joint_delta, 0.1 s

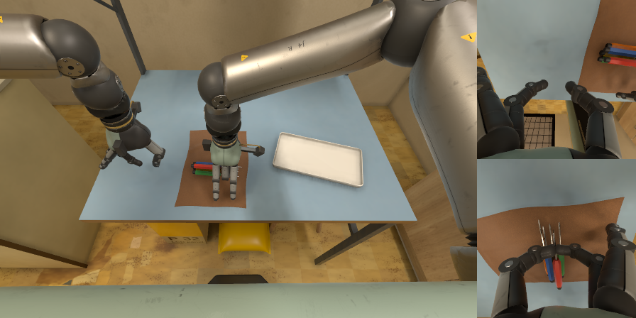R joints 105 4 -113 101 -67 8 12, 467 27 35, 5 -1 -100, -99 10 -5, 0, tips 0 -10 129, 23 82 143, 0 5 131, -23 91 139. L joints 121 47 -123 122 -71 13 -111, 450 242 101, 0 -1 -100, -4 -100 1, 28, tips 0 24 145, 23 -103 129, 0 -22 147, -23 -103 129. Torso joints 680. Base. Camera 127 1 575, 57 -1 -82, -1 -100 0

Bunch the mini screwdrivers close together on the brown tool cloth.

R499492497500498490507500t500503498i500500500m500494496r500500500 L500500500500500500500501t500500500i500500500m500500499r500500500 B500500500
